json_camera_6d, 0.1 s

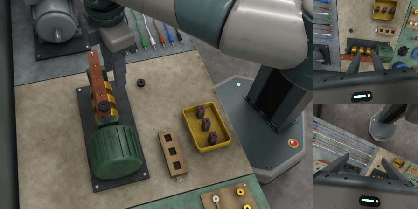R 53 -513 753, -1 53 85, 52 73 -45, 128. L -92 -69 687, -2 54 84, 51 73 -46, 40. Camera 763, 2 -53 -85
{"right": {"position": [0.053, -0.513, 0.753], "rotation": [0.853, -0.436, 0.287, 0.522, 0.725, -0.449], "gripper": 0.128}, "left": {"position": [-0.092, -0.069, 0.687], "rotation": [0.860, -0.421, 0.288, 0.509, 0.730, -0.456], "gripper": 0.040}}

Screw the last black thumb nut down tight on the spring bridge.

{"right": {"position": [0.053, -0.513, 0.753], "rotation": [0.853, -0.435, 0.288, 0.522, 0.726, -0.448], "gripper": 0.128}, "left": {"position": [-0.073, -0.099, 0.739], "rotation": [0.588, -0.678, 0.442, 0.809, 0.506, -0.300], "gripper": 0.042}}
